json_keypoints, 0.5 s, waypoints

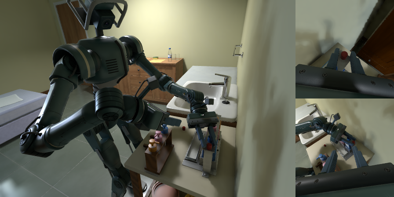R 499 -258 286, 42 73 -53, 87 -50 0, 43. L 605 -151 138, 43 -74 -52, -87 -50 0, 30. Base. Camera 642 -641 546, -45 79 -42, 88 46 -8
{"right": {"points": [448.6, -346.4, 349.7, 472.4, -242.8, 285.8, 526.6, -274.0, 286.0]}, "left": {"points": [554.1, -62.1, 199.7, 583.5, -163.5, 137.5, 626.9, -138.6, 137.6]}, "base": [0.0, 0.0, 0.000]}

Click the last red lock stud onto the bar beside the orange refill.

{"right": {"points": [447.8, -345.6, 349.4, 472.1, -242.5, 285.0, 526.1, -274.0, 285.1]}, "left": {"points": [510.4, 5.0, 220.8, 538.2, -97.4, 158.6, 585.1, -70.7, 159.0]}, "base": [-0.1, 0.1, 0.000]}
